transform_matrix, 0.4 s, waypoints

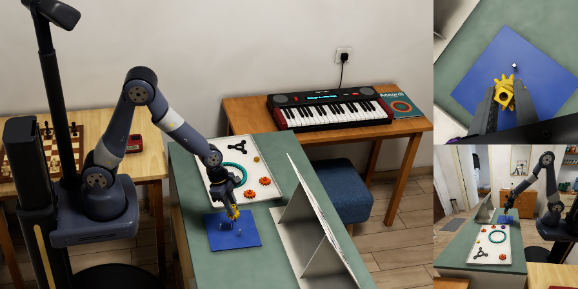R 496 -135 111, 33 -25 -91, -61 -79 -1, 21. Base. Camera 140 -1382 1378, 18 77 -61, 98 -21 3
matrix: 0.717 -0.613 0.331 0.496 -0.561 -0.790 -0.248 -0.135 0.414 -0.008 -0.910 0.111; gripper: 0.021
base: 0.000 0.000 0.000

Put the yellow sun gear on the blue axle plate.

matrix: 0.717 -0.613 0.331 0.497 -0.561 -0.790 -0.248 -0.133 0.414 -0.008 -0.910 0.101; gripper: 0.000
